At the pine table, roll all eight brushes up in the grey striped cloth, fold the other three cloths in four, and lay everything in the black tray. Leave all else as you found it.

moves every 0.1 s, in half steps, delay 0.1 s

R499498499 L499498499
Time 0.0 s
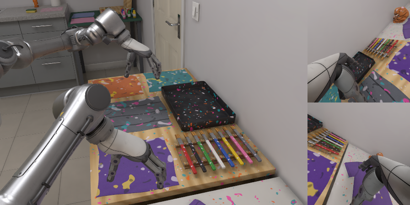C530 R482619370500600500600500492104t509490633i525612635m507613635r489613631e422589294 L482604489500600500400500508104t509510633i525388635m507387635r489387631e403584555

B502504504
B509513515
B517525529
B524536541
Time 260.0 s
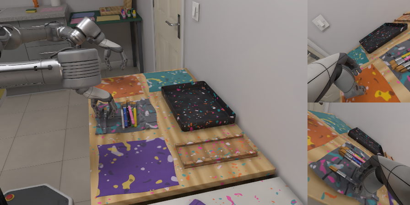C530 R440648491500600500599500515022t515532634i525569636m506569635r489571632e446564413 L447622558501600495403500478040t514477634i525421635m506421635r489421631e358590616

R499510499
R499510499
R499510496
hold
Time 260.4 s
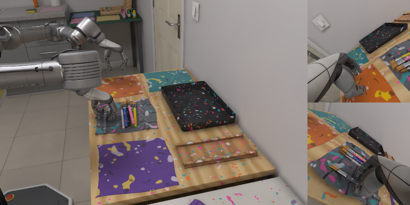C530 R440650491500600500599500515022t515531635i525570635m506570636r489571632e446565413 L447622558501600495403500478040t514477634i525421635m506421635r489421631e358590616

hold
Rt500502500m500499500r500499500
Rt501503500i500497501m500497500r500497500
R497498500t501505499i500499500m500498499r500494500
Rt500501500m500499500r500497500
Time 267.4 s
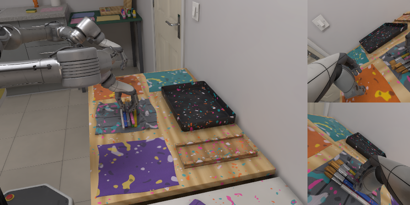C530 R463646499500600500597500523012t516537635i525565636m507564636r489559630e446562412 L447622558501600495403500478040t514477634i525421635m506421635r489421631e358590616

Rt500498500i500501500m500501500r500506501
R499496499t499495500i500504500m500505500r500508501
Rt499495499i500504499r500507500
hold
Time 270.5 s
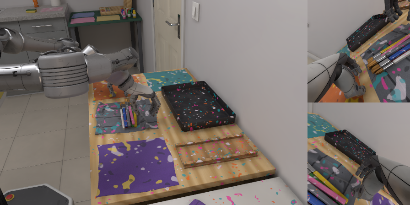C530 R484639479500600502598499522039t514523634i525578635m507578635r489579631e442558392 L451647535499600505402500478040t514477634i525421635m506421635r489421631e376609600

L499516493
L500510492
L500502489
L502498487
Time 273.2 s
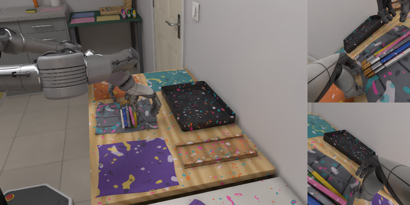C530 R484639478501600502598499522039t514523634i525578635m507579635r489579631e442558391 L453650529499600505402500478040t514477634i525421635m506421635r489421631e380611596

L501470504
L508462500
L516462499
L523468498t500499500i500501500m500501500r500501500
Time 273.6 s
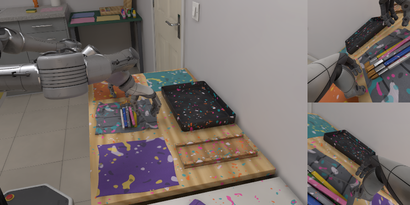C530 R484639479501600502598499522039t514523634i525578635m507579635r489579631e442558391 L453644530499600505402501478040t514477634i525421635m506421635r489421631e381609596

L534478495t500496500i500502500
L543492492497500500500t500499500i500501500r500502500
L555500488496500498500t500498500i500501500m500501500r500501500
L565502487494500497500t500501500i500501500m500501500r500501500e529496472
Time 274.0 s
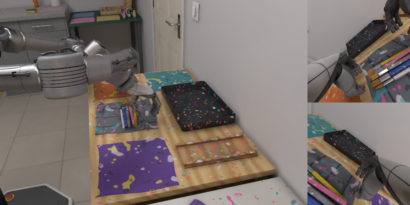C530 R484639478501600502598499522039t514523634i525578635m507579635r489579631e442558391 L460640529499600504402500478036t514475634i525423635m506422635r489422631e386606594

L567502486493500498500t500497500i500502500e530494471
L561500486493500496500t500499500i500501500m500501500r500501500e528498471
R497498500 L548500487494500497500t500498500i500501500r500501500
L534498492497500497500t500501500m500501500r500501500
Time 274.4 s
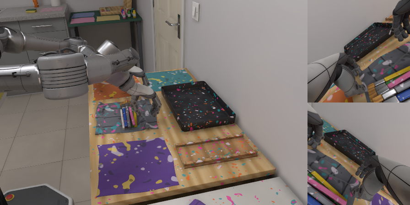C530 R484639478501600502598499522039t514523634i525578635m507579635r489579631e442558391 L474641526500600500402500478034t515474634i525424635m506423635r489423631e392605588

L516498496497500497500
hold
hold
hold
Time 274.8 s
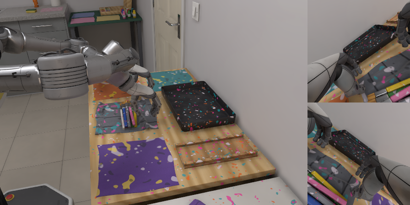C530 R484639478501600502598499522039t514523634i525578635m507579635r489579631e442559391 L479641525500600498402500478034t514474634i525424635m506424635r489424631e394605586

R500506500 L500504500t500498500i500501500
R500514500r500501500 L500510500t500493499i500503500m500502500r500501500
R501524501 L500520497t500499500i500501500m500501500
R504530502 L500526497501500499500t500495499i500503499m500502499r500501500
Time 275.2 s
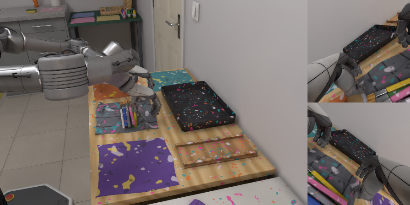C530 R484641479501600502598499522039t514523634i525578635m507579635r489579631e442559391 L479642525501600498402500478031t515472634i525425635m506424635r489424631e393606586

R504534502 L500528497t499503500i500499500m500501500
R503532503i500501500m500501500 L501528499t500502500m500499500r500501500
R501526501 L500522497m500500501
R500518500 L499514499
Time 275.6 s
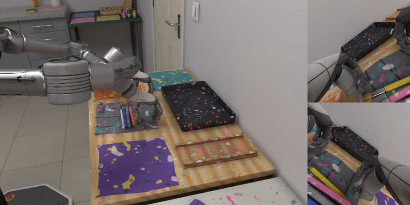C530 R485648479500600502598499522039t514523634i525578635m507579635r489580631e443564393 L480648525501600499402501478029t515472634i525426635m506426635r489425631e393609584

L497506500
hold
hold
hold
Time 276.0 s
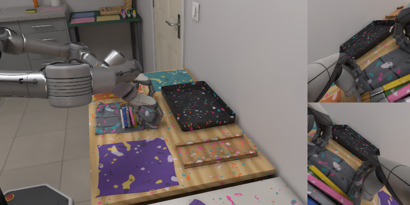C530 R486650479501600502598499522040t514523634i525579635m507579635r489580631e443565393 L480650525501600499402501478031t515473634i525426635m506426636r489425631e392610584

hold
hold
R499498501
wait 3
R497500500
R497502500 L499502499
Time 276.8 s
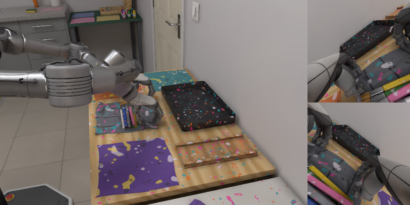C530 R486650479501600502598499522040t514523634i525579635m507579635r489580631e443565393 L480650525501600499402501478031t515473634i525426635m506426636r489425631e392610584

R497504500
R497506500 L499504499
R497506500 L499504501
R499506499 L499504501
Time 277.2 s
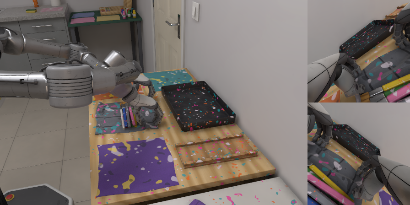C530 R486651479501600502598499522040t514523634i525579635m507579635r489580631e444566393 L480651524501600499402501478031t515473634i525426635m506426635r489425631e392611584

L497506500
Rt500499500m499500500 Lt500500501
Rt500499501 L499506499500500500500
Rm499500501
Rr500499500 L499506501m500499500
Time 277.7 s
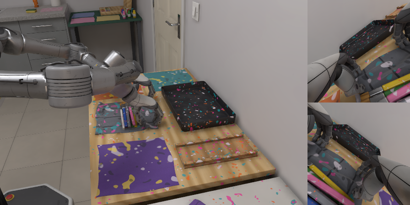C530 R486651479501600502598499522040t514523634i525579635m506579635r489580631e444566394 L480651524502600499402501478030t515472634i525426635m506426635r489425631e392611584

Rt500504500i499497500m500498500r500495500 Lt500501500
R497506500r500494500 L497504500
Rr500495500
Rt500503500r500497500 L500504500
Rt500502500r500498500 Lt500502500m500501500
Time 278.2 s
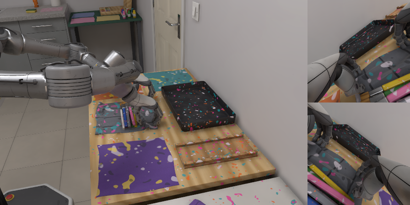C530 R486651479500600502598499522037t514524634i524576635m506578635r489574631e444566394 L480651524502600499402501478030t515472634i525426635m506425635r489425631e392611584

hold
R500506500 Lr500502500
R503504500t500501500r500502500 Lt500494499i500503499m500501499r500505500
Ri500501500r500503500 L500506500t501486497i500507499m500503499
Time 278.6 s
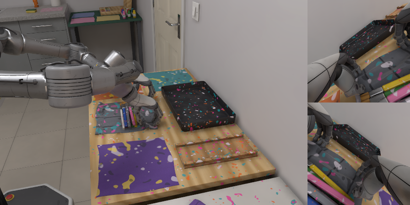C530 R486651479500600502598499522037t514524634i524576635m506577635r489572631e444566394 L480651524502600499402501478031t515473634i525426635m506426635r489426631e392611584

R503504500t501507499i500498500m500499500r500499500 Lt502476493i499512497m500506498
R503504500t501516497i500493499m500496499r500498500 Lt502474491i499513496m500507498
R504506502t502526493i499487497m500494498 Lt501482494i499510497m500507499r500502500
R503504500t503528491i499485496m500492498r500498500 L500500500t499497500i500503500m500503500r500503500
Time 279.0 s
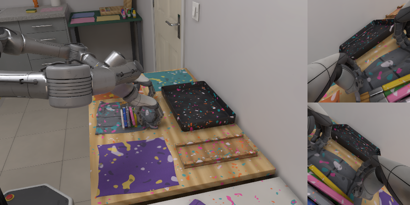C530 R486651480500600502598499522031t515528634i524574635m506576635r489573631e444566394 L481652525502600499402501478001t519452628i524437632m506432633r489430631e392611584

R501502499t501520493i499488497m500493499r500497500 L500500500t496519506i501491503m500497503r500501500
R501502499t500511496m500494499r500496500 L500504500t497515506i501493503r500502500
R503502500t499506499i500494499m500496500r500496500 Lt498504502i500498501m500499501r500503500
R504502502t499505498i499493498m500496500r500496500 L500506500t501487496i499506498m500502499
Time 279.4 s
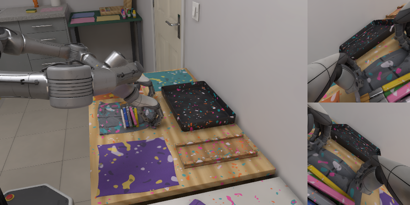C530 R487652480501600502598499522000t519552627i524562632m506567632r489569631e444567394 L481652525502600499402502478011t517461632i524434634m506434634r489432631e392611583

R504504502t499505499r500496500 Lt502480492i499511496m500506498r500503500
R503504500t499506498i499493498m500497500r500496500 Lt502479491i499511496m500506498
R503504500t499505499r500497500 L500504500t501485493
Rt500510496i499491497m500497500r500497500 Lt501485493i499509497m500502500r500501500
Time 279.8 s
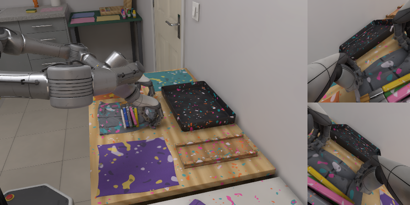C530 R488652480501600502598499522000t519551628i524561633m506562632r489564631e444567395 L481652525502600499402502478000t519452630i524438633m506439632r489436631e392611583

R503504500t500510496i499491497 L501504501t501484493i499510497m500502500r500501500
R504504499t500512495i499490497m500497500r500498500 Lt501484493
R506506500t500512494i499489496m500497499 L501506501t501483493i498511497m500502500r500502500
Rt500513494i499488496r500498500 Lt501483492i498512496m500503499r500502500
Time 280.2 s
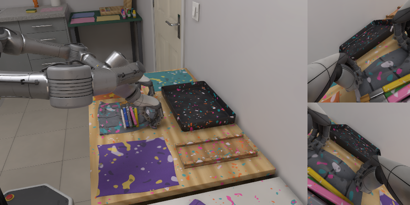C530 R489652480501600502597499522000t519552629i524561633m506560632r489562631e444567395 L482652525502600499402502478000t519451630i525438633m506440632r489437631e392611583

R503504500t500513494m500497499r500498500 L503506500t501482492r500502500
R503504500t500513495m500498500 Lt501482492i498513496m500503499r500502500
Rt500513494i497488495 Lt501482492
Rt500514493i497487495m500498499r500499500 Lt501481491
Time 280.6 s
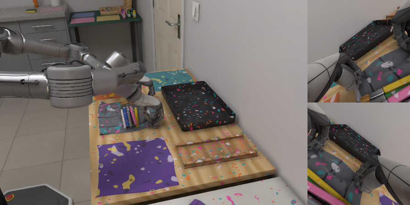C530 R490652480501600502598499522000t519553629i525560634m506558632r489559631e444567395 L482652525502600499402502478000t518452631i524438634m507441633r489440631e393611583

Rt501514493m500497499r500498500 L499506501t502480491i498513495m500504499r500501500
Rt501514493i498486495 Lt502480491r500501500
Rt501514493r500499500 Lt502480491i499514495
Rt501515493 Lt502480490r500501500
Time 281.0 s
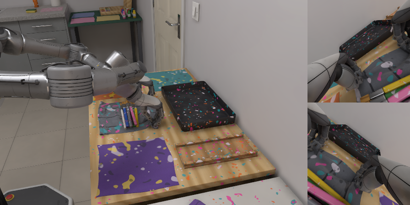C530 R490652480501600503598498522000t519553629i524560634m506557632r489558631e444567395 L482652525502600498402502479000t518452631i524438634m507441633r489441631e393611583

Rt501515493i498486494 Lt502479490m499505498r500501500
Rt501515493 L499506499t502479490
Rt501515493r500499500 Lt502479490r500501500
R497506500499500501500t501515492i497486494m500497499 Lt502479490i497514494
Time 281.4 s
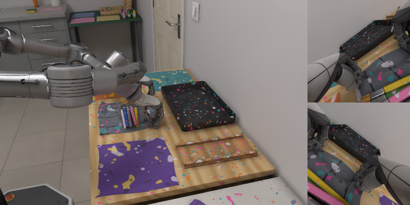C530 R490652480501600502598498522000t519553630i525560634m506557632r489557631e444567395 L482652525502600499402502478000t518451632i525439635m506442633r489442631e393611583

R497504500t501515492 L499504499t502479490
R499500501t501515492 L499500499t502479490
R497496500t501515493i497485494 L499496499t502479490
R497490500t501515493 L497490500t502479490i497515494
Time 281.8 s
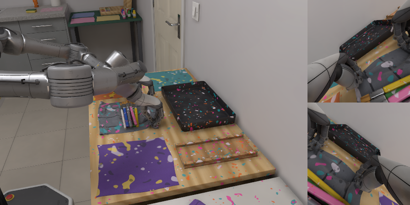C530 R490652480501600502598499522000t519553629i525560635m506556632r489557631e444567395 L482652525502600499402502478000t518451632i525438635m506442634r489443631e393611583

R494482500t501515493 L497482500t502479490
R494480500t498489505i499498500m500502503r500497500 L496480498t502479490m500505498
Rt498492505i499496500m500500503r500495500 Lt502479490r500501500
Ri499495500 Lt502479490
